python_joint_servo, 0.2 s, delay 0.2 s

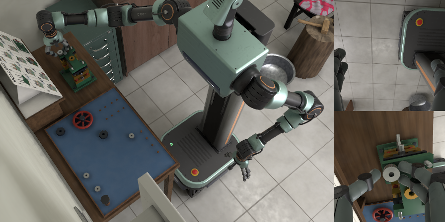R joints 31 50 65 41 -105 168, 483 -611 979, -3 -1 -100, -99 14 3, 27, tips 0 -22 145, 12 22 146, -12 22 147. L joints -57 21 118 13 -60 101, 92 310 714, 0 0 -100, 0 -100 0, 126, tips 0 75 145, 12 -74 147, -12 -74 147. Torso joints 772. Base. Camera 757 541 2446, -30 -35 -89, -79 62 2
right.servo_j([0.544, 0.876, 1.133, 0.722, -1.835, 2.937])
right.gripper.move(0.027)
right.move_thumb(0.000, -0.022, 0.145)
right.move_index(0.012, 0.022, 0.146)
right.move_middle(-0.012, 0.022, 0.147)
left.servo_j([-0.987, 0.371, 2.053, 0.233, -1.047, 1.766])
left.gripper.move(0.126)
left.move_thumb(0.000, 0.075, 0.145)
left.move_index(0.012, -0.074, 0.147)
left.move_middle(-0.012, -0.074, 0.147)
torso.move(0.772)
base.move(0.000, 0.000, 0.000)

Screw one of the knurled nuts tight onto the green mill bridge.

right.servo_j([0.518, 0.902, 1.154, 0.778, -1.814, 2.417])
right.gripper.move(0.028)
right.move_thumb(0.000, -0.023, 0.145)
right.move_middle(-0.012, 0.023, 0.147)
